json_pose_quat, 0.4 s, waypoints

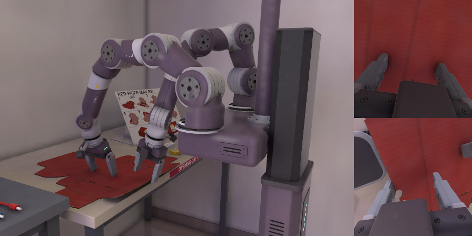R 319 65 38, 30 -6 -95, 95 -6 31, 73. L 507 81 19, 0 -34 -94, -100 0 0, 93. Base. Camera -293 926 435, 49 -85 -18, -87 -50 2
{"right": {"position": [0.319, 0.065, 0.038], "rotation": [0.129, 0.721, 0.675, 0.090], "gripper": 0.073}, "left": {"position": [0.507, 0.081, 0.019], "rotation": [0.122, 0.696, -0.697, 0.122], "gripper": 0.093}, "base": [0.000, 0.000, 0.000]}

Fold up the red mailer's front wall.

{"right": {"position": [0.344, 0.052, 0.070], "rotation": [0.103, 0.724, 0.679, 0.073], "gripper": 0.072}, "left": {"position": [0.506, 0.081, 0.007], "rotation": [0.125, 0.696, -0.697, 0.120], "gripper": 0.094}, "base": [0.000, 0.000, -0.001]}
